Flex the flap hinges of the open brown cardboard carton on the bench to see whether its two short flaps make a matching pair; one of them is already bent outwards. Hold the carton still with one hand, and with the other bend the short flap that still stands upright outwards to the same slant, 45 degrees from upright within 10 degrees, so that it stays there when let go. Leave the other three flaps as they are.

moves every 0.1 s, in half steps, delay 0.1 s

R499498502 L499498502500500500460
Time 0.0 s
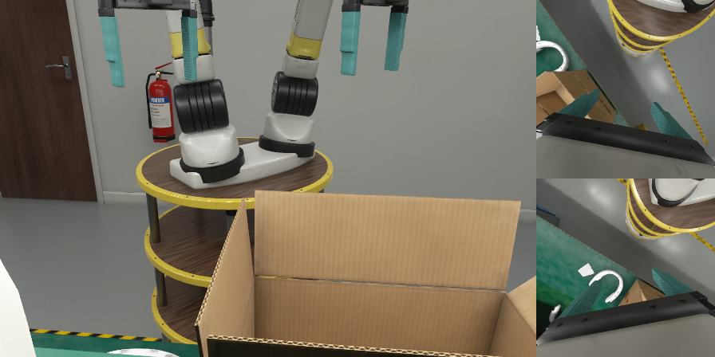C521 R460521412500600500577500563110e449449500 L549518430500600500577500563110e539454517

R505500491500504500500 L500500494500496500460
R511502474501510498500 L499502479498490501460
R518506449501516496500 L498508460498484501460
R523510430502522494500 L494514445498478501460
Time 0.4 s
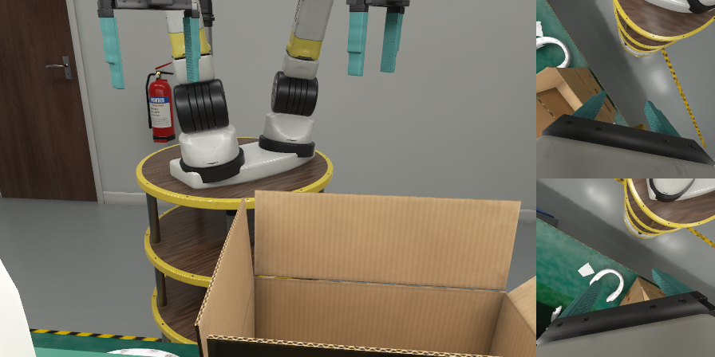C521 R462521407501600500581499559110e450449496 L549519426499600499574501567072e539455515

R528516419502526494500 L492520436496474501468
R531518417500526494500 L494522436496474501500
R530520419500526494500 L496524439495474503500
R530522421502526494500 L498528439495472503500
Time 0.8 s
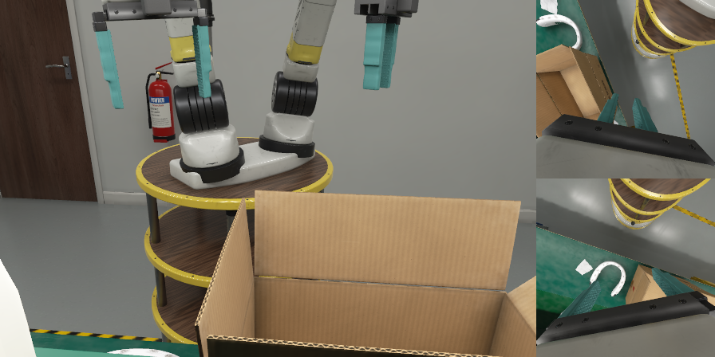C521 R468525389506600501590494543110e453451478 L547524412499600497560503580032e538460503

R530528421502526494500 L497532441495472503500
R530530421500528494500 L495534443496474501500
R529534423500528494500 L496536445496474501500
R529538425500526494500 L496538445493472502500
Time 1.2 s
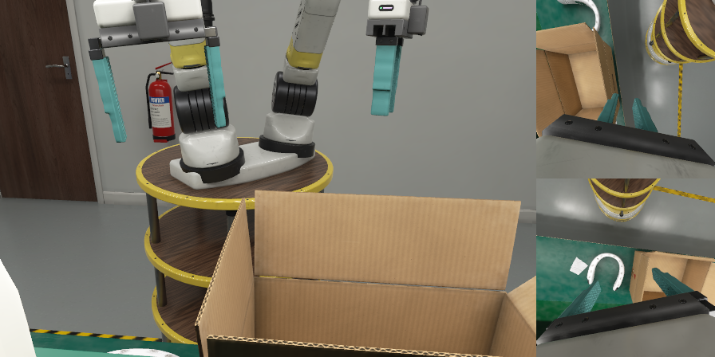C521 R475532370510599501597490522110e457456459 L547531398498600494541506591032e537467491

R526544426500526494500 L498544448493472502500
R525548432500526494500 L498548454496474501500
R521552444500524494500 L498546462496476501500
R517554459499522496500 L497542472496480501500
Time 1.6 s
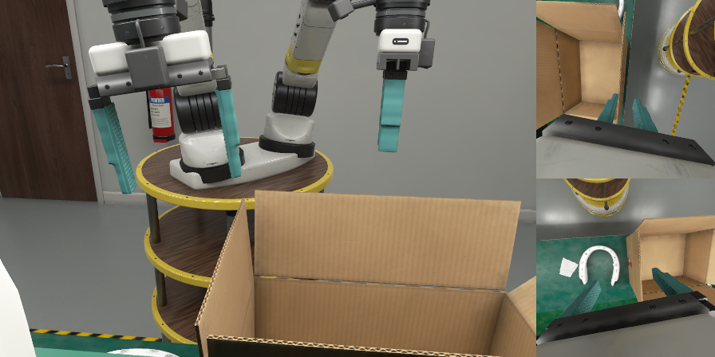C521 R480543354515599500599485503110e460465443 L546542386499600491522509597032e536475481

R510546478501516498500 L498536485498484501500
R505536491501512498500 L500528494498488501500
R501520498499508498500 L501516498498492501500
hold
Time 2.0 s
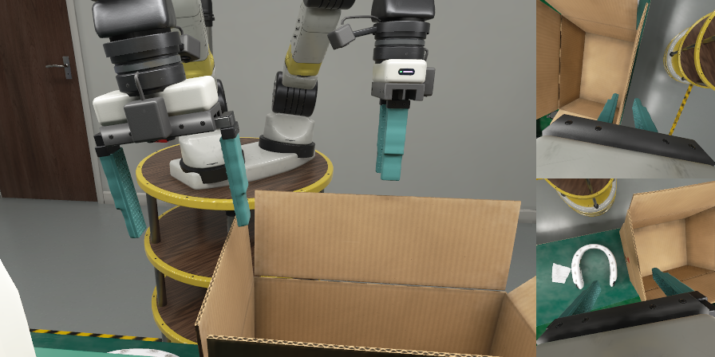C521 R482552349517599499598483491110e462470437 L546549382499599489510511599032e535478478

R501498502
L501498504
hold
R499498504
hold
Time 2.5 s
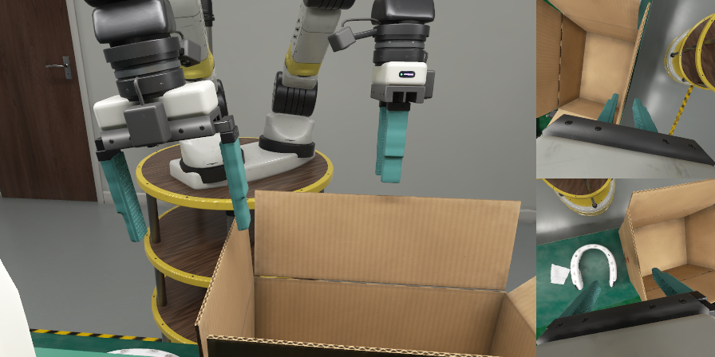C521 R482553349517598498598483490110e462470437 L546549382499599488509512599032e535478478

R498496506 L500496506
R500496508
hold
hold
hold
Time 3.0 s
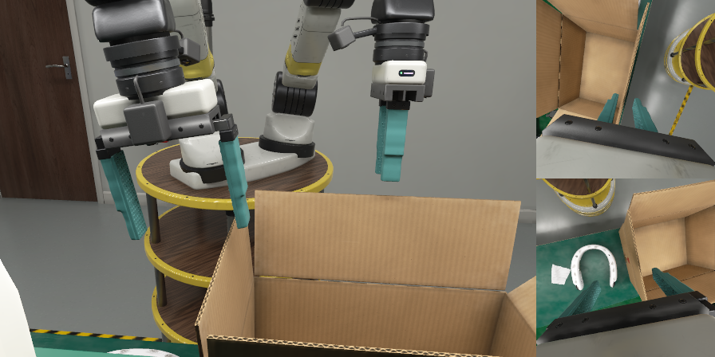C521 R482553349517598498598483490110e462469437 L546549382499599488509512599032e535478478

L498520501498500499486
L499542498
L499556496
L500560494
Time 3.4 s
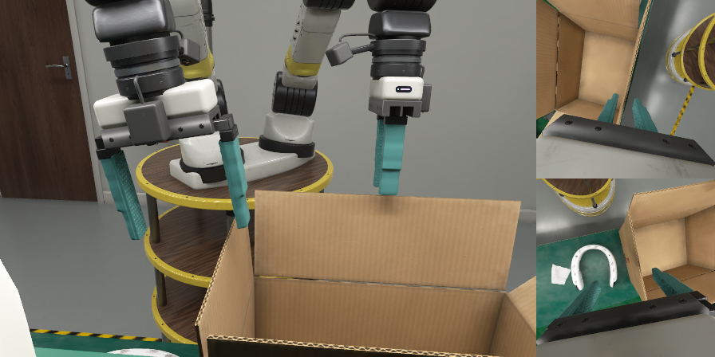C521 R482553349517598498598483490110e462469437 L545555381499599488510512599032e535478478

L499552498
L498536499
L500518500
hold
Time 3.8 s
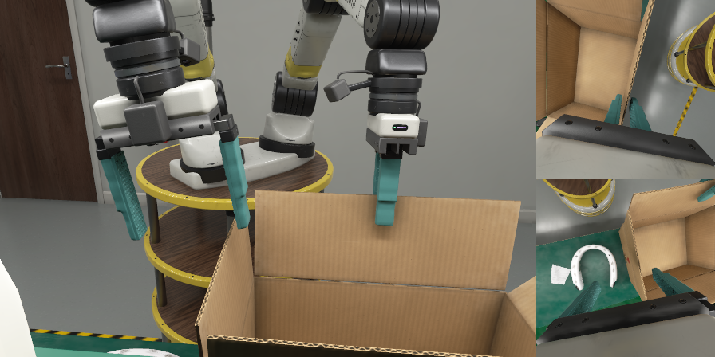C521 R482553349517598498598483490110e462469437 L545566380499599488510512599018e535481475

hold
hold
R502508501 L499498504500500500497
R502522499
R504530499
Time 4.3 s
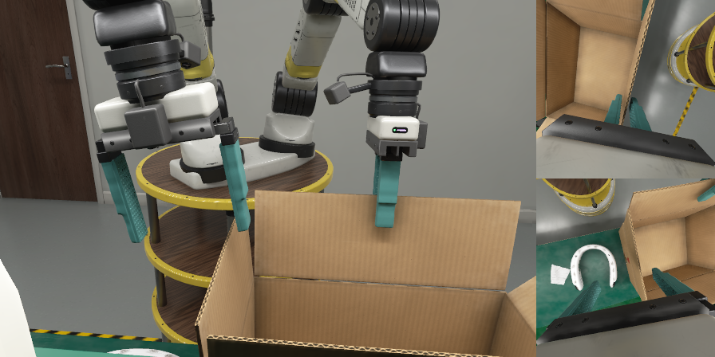C521 R483554349517598498598483490110e462470437 L545566380499599488510512599018e535481475

R506534500
R506534502
R506534502 L501498504500500500497
R503528503
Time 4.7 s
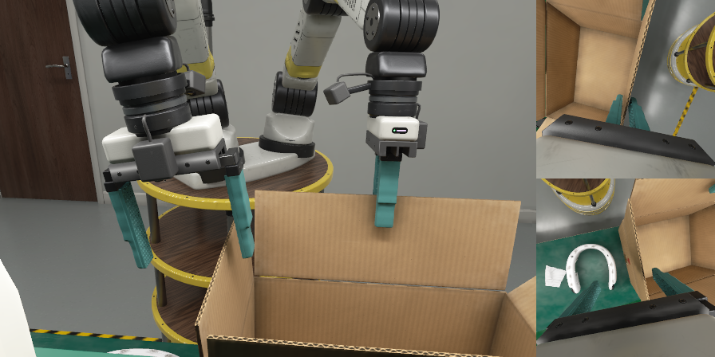C521 R484562348517598499598483490110e462471435 L545566380499599488510512599012e535481475

R503518503 L501498502500500500497
R501508502
L499498504500500500497
L499498504
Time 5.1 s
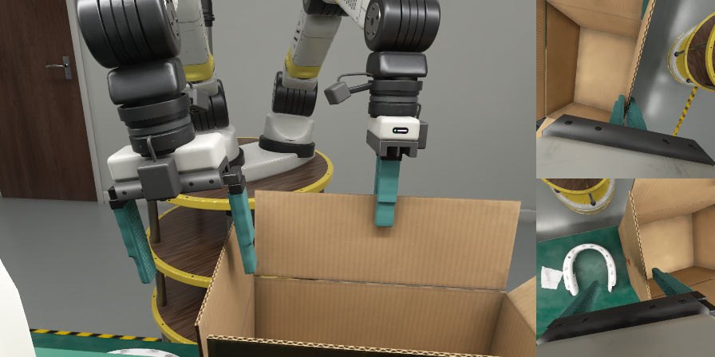C521 R484566348517598498598483490110e463472434 L545566380499599488510512599003e535481475

hold
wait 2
R486496505
R469498506
R454502508
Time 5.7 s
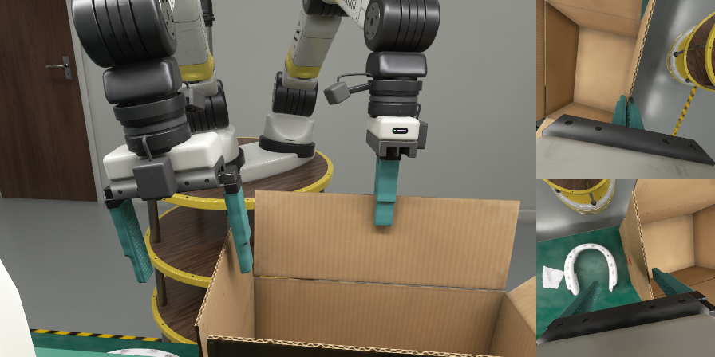C521 R482566348517598498598483490110e462472434 L545566380499599489510511599003e535482474

R446506508
R444514510
R448520509
R457522507
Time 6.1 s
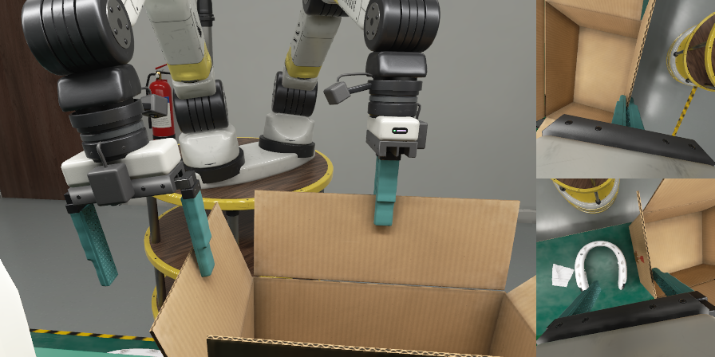C521 R470569350517598498598483490110e458472435 L545566380499599489510511599003e535482474

R465520507
R475516508
R482512505
R491506502
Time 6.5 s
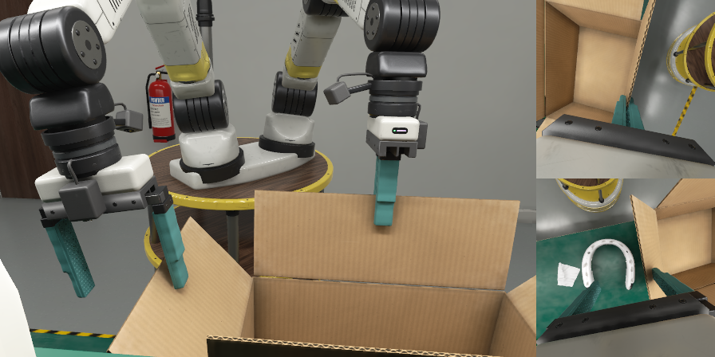C521 R463573350517598498598483490110e455473434 L545566380499599489510511599003e535482474

hold
R501498502
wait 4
R501496502
hold
hold
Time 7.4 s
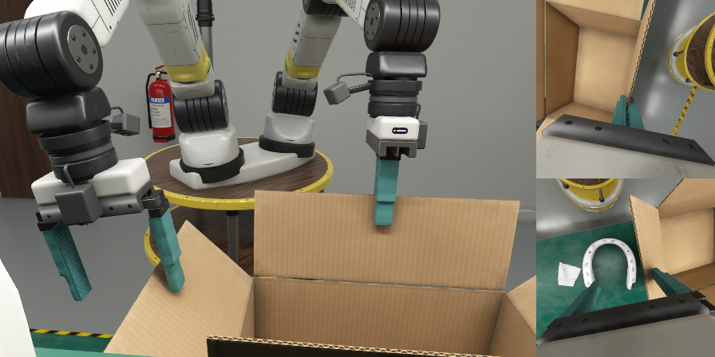C521 R463574350517598498598483490110e454473434 L545566380499599489510511599003e535482474

R501498502
hold
R501492502 L501498502498500499540
R501480502 L501498502498500499540
R503466505 L501498502498500499540
R504454507 L499498502498500499540
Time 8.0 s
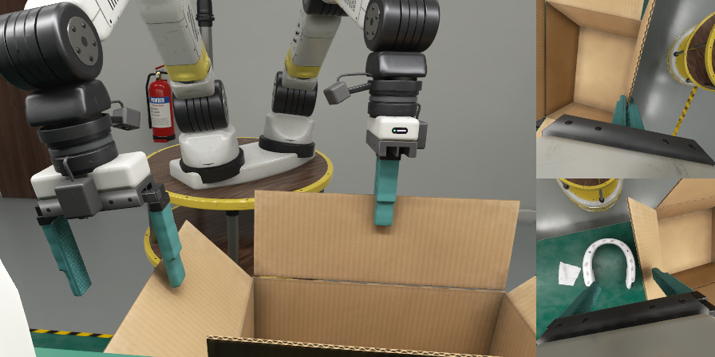C521 R463571350517598498598483490110e454473434 L545566380499599488510512599003e535481475

R506448508 L499498502498500499540
R506446510 L501498504500500500540
R505446514 L500488506500500500540
R504446516 L500470508500500500540
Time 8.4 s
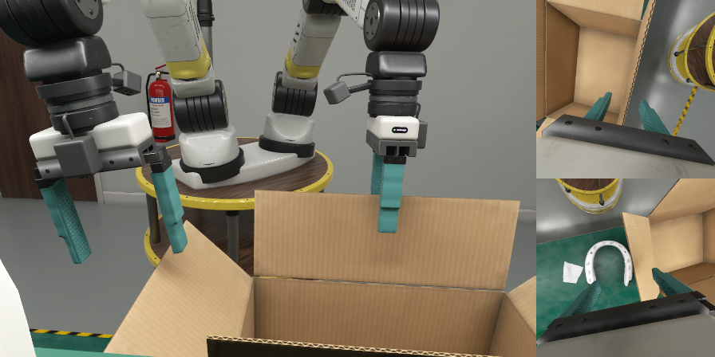C521 R464560352517598498598483490110e455470438 L545566380499599488510512599070e535481475

R505448520 L500446515500500500530
R506448522 L500426525
R506452522 L499416535
R504460522 L497418543
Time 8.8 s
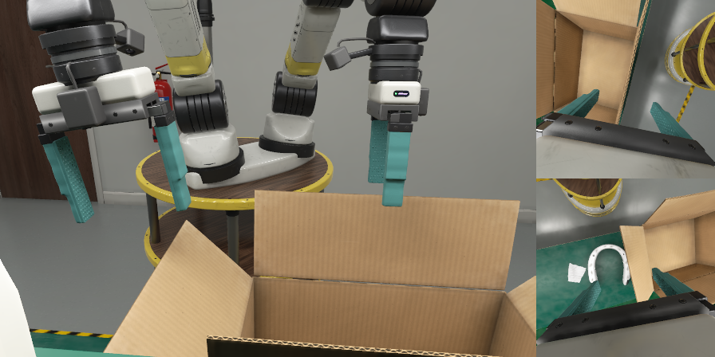C521 R465549355517598498598483490110e455465443 L545553384499599488510512599110e535477478

R503470519 L497430543
R502478515 L498448539
R501486511 L499470527
L498488514
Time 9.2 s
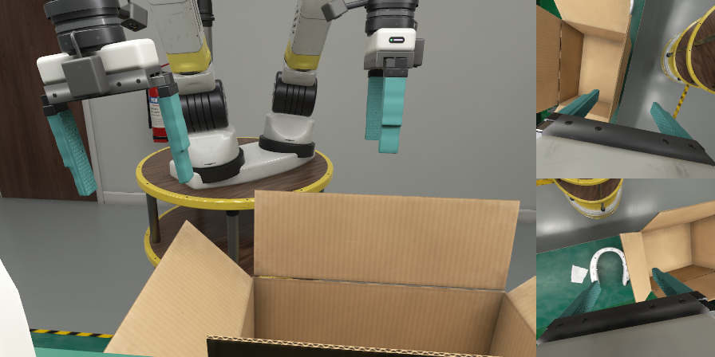C521 R466543359517598498598483490110e455463447 L545539392499599488510512599110e534469487

hold
R501498502
hold
hold
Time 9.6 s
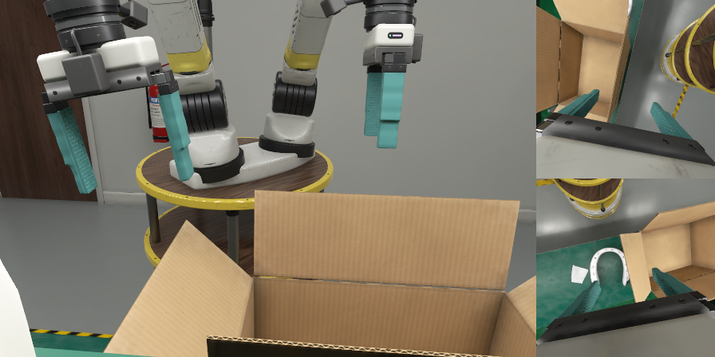C521 R466543359517598498598483490110e455463448 L544539392499599488510512599110e534468488

hold
hold
hold
hold
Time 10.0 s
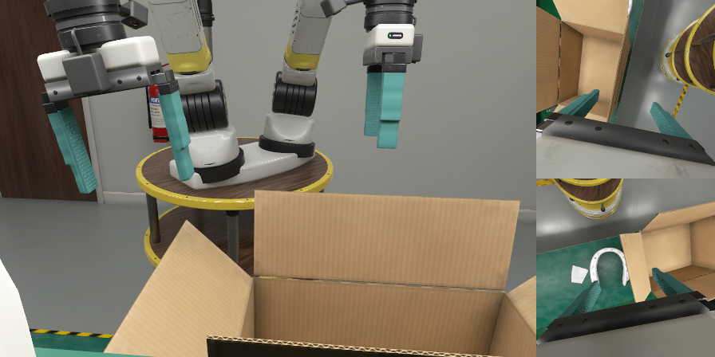C521 R466543359517598498598483490110e455463448 L544539392499599488510512599110e534468488

done
